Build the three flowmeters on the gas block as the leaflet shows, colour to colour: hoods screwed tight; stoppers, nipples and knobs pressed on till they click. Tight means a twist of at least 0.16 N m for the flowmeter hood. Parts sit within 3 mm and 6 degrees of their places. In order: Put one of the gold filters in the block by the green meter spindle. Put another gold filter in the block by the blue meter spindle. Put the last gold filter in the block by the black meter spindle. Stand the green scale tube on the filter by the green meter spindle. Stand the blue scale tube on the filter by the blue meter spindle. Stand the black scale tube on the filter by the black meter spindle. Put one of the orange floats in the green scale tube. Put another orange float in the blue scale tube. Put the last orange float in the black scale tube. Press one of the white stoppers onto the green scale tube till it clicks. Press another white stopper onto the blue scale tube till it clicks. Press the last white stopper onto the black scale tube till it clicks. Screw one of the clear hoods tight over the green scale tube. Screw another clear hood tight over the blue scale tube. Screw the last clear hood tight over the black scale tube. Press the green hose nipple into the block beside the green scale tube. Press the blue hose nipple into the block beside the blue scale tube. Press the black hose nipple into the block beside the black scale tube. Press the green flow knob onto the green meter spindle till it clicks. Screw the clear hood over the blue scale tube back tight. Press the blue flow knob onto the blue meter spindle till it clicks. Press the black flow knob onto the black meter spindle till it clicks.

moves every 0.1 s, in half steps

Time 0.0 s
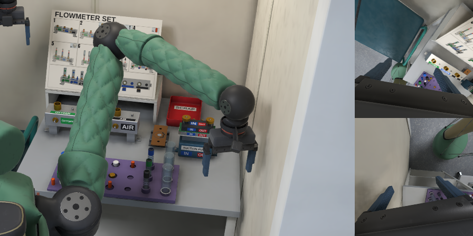C532 R548740563500600500403500477110e463692652 L370731715500600500597500523110e288695619

R498498497 L498498497
R498494497 L498494497
R498488497e489504509 L498488497e512502512
R498478497e489494509 L500478496e512490512
R498468497e490484511 L500468496e512480512
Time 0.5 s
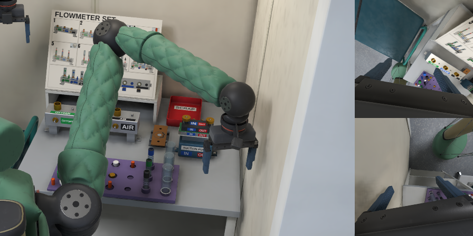C532 R548737563500600500403500477110e463689652 L370728714500600500597500523110e288693618

R500460496e488476512 L498460497e512472512
R500452496e487470510 L498452497e512468512
R499444498e486468508 L498444497e513464511
R499444498e486470508 L498444497e516466511
R498448497e487472510 L499448498e516468511
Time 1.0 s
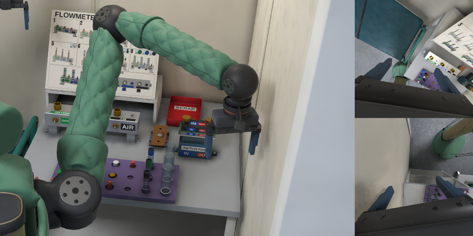C532 R548726563500600500403500477110e463678652 L370717714500600500597500523110e289682618

R498454497e487472510 L499454498e514470512
R498456497e487472510 L498456497e512470512
R499456498e487472510 L498458497e511468510
R498456497e488472512 L497456495e512468512
R498454497e488472512 L498454497e512468512
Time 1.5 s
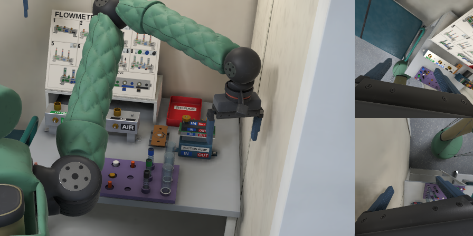C532 R548713563500600500403500477110e463667652 L370704715500600500597500523110e289670618

R498450497e487470510 L498450497e513466511
R500454496e487472510 L498454497e513468511
R500460496e488476512 L498460497e512472512
R498456497e488474512 L498458497e513470513
R499452498e486470511 L498452497e514466512
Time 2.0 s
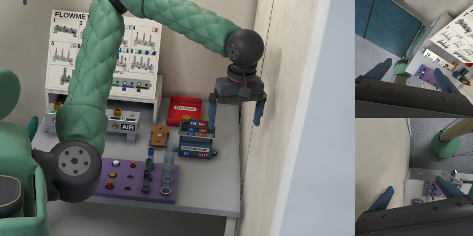C532 R548702563500600500403500477110e463655652 L370693715500600500597500523110e289659618

R498456497e487474510 L498456497e512468512
R498454497e487474510 L498454497e514470512
R498454497e487472510 L500454496e514468512
R498452497e487472510 L500452496e514468512
R498456497e488474512 L498456497e513470513
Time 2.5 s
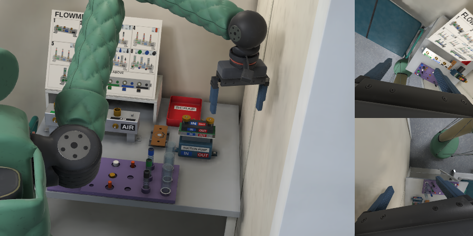C532 R548690563500600500403500477110e463644651 L370681715500600500597500523110e289647618

R498456497e487474513 L498456497e513470513
R498454497e486472511 L498454497e512466512
R498454497e487472510 L497454495e513466511
R500460496e487474510 L497460495e512470512
R500468496e488478512 L498468497e511476514
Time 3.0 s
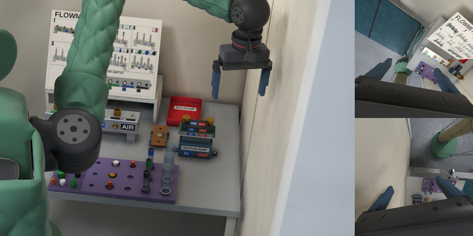C532 R548680563500600500403500477110e463632652 L370671714500600500597500523110e288636618

R498476497e487490513 L498476497e513486513
Re487504513 Le513498513
L498496497
hold
hold
